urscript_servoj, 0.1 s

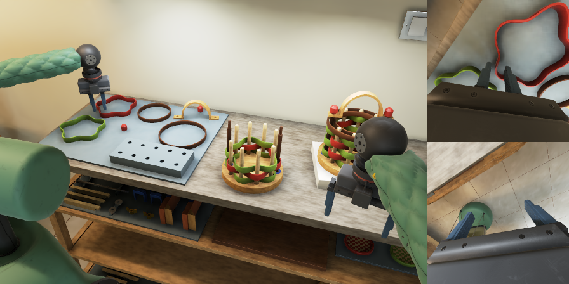R joints 116 83 -87 123 -71 112 -137, 524 -486 139, 0 0 -100, 0 -100 0, 110. L joints 131 69 -124 102 104 -91 75, 712 525 43, 0 0 -100, 72 -70 0, 28. Torso joints 353. Camera -93 -517 718, 70 44 -57, 53 -85 -1
servoj([2.0297, 1.4473, -1.5207, 2.1384, -1.2373, 1.9572, -2.3831]) # right
rq_move(0) # right
servoj([2.2789, 1.2058, -2.1618, 1.7820, 1.8149, -1.5943, 1.3089]) # left
rq_move(189) # left
set_torso([0.353])

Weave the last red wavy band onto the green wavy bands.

servoj([2.2472, 1.2167, -2.1374, 1.7893, 1.7992, -1.5917, 1.3137]) # left
